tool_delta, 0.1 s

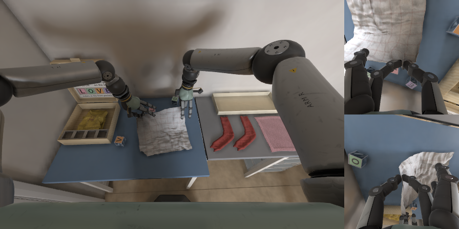R 58 578 508, -13 99 -3, 26 0 -96, 0, tips 0 -8 145, 23 79 145, 0 6 148, -23 78 145. L -180 579 445, 24 97 7, -96 25 -12, 0, tips 0 12 144, 23 -78 145, 0 -6 145, -23 -89 140. Base. Head 0 52. Camera 1547, 0 79 61, 100 0 0

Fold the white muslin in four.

R500500500500500500500t500514494i500500500m500478489r500500500 L500500500t500491497i500500500m500512494r500500500 B500500500 E500500
